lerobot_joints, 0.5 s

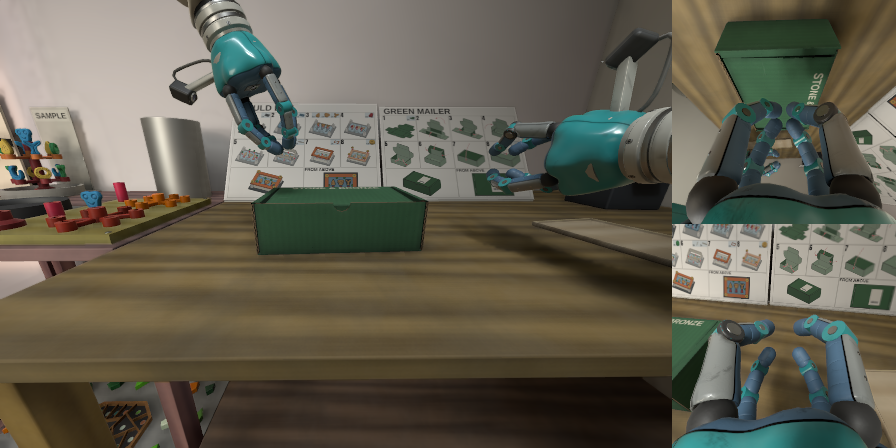R joints 105 74 -125 142 -19 -74 -97, 497 -241 116, 97 19 -12, 5 -71 -70, 30, tips 0 -22 123, 22 0 123, 0 22 123, -22 0 123. L joints 97 49 -71 88 112 -74 -73, 509 77 141, 5 -41 -91, 69 68 -26, 11, tips 0 13 123, 12 0 123, 0 -12 123, -12 0 123. Torso joints 389. Base. Head 0 17. Camera 171 0 126, 96 0 -30, 0 -100 0
{"right_j1.pos": 104.5, "right_j2.pos": 73.8, "right_j3.pos": -125.3, "right_j4.pos": 141.6, "right_j5.pos": -18.6, "right_j6.pos": -74.0, "right_j7.pos": -97.4, "right_grip.pos": 24, "right_thumb_x.pos": 0.0, "right_thumb_y.pos": -21.7, "right_thumb_z.pos": 123.2, "right_index_x.pos": 21.9, "right_index_y.pos": 0.0, "right_index_z.pos": 123.0, "right_middle_x.pos": 0.0, "right_middle_y.pos": 22.0, "right_middle_z.pos": 123.4, "right_ring_x.pos": -21.7, "right_ring_y.pos": 0.0, "right_ring_z.pos": 123.4, "left_j1.pos": 97.0, "left_j2.pos": 48.9, "left_j3.pos": -71.1, "left_j4.pos": 87.7, "left_j5.pos": 111.6, "left_j6.pos": -74.3, "left_j7.pos": -73.3, "left_grip.pos": 9, "left_thumb_x.pos": 0.0, "left_thumb_y.pos": 12.5, "left_thumb_z.pos": 123.2, "left_index_x.pos": 12.0, "left_index_y.pos": 0.0, "left_index_z.pos": 122.7, "left_middle_x.pos": 0.0, "left_middle_y.pos": -11.6, "left_middle_z.pos": 122.7, "left_ring_x.pos": -12.2, "left_ring_y.pos": 0.0, "left_ring_z.pos": 123.1, "t1.pos": 388.9, "forward.pos": 0.0, "left.pos": 0.0, "turn_left.pos": 0.0, "pan.pos": -0.1, "tilt.pos": 17.2}

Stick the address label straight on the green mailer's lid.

{"right_j1.pos": 103.1, "right_j2.pos": 95.3, "right_j3.pos": -123.9, "right_j4.pos": 135.0, "right_j5.pos": -19.1, "right_j6.pos": -49.9, "right_j7.pos": -101.3, "right_grip.pos": 24, "right_thumb_x.pos": 0.0, "right_thumb_y.pos": -22.3, "right_thumb_z.pos": 123.4, "right_index_x.pos": 22.2, "right_index_y.pos": 0.0, "right_index_z.pos": 123.1, "right_middle_x.pos": 0.0, "right_middle_y.pos": 21.9, "right_middle_z.pos": 123.4, "right_ring_x.pos": -21.6, "right_ring_y.pos": 0.0, "right_ring_z.pos": 123.4, "left_j1.pos": 97.1, "left_j2.pos": 48.9, "left_j3.pos": -71.1, "left_j4.pos": 87.7, "left_j5.pos": 111.6, "left_j6.pos": -74.3, "left_j7.pos": -73.3, "left_grip.pos": 10, "left_thumb_x.pos": 0.0, "left_thumb_y.pos": 12.6, "left_thumb_z.pos": 123.4, "left_index_x.pos": 12.8, "left_index_y.pos": 0.0, "left_index_z.pos": 123.0, "left_middle_x.pos": 0.0, "left_middle_y.pos": -12.3, "left_middle_z.pos": 123.0, "left_ring_x.pos": -12.7, "left_ring_y.pos": 0.0, "left_ring_z.pos": 123.5, "t1.pos": 387.8, "forward.pos": 0.0, "left.pos": 0.0, "turn_left.pos": 0.0, "pan.pos": -0.1, "tilt.pos": 17.2}
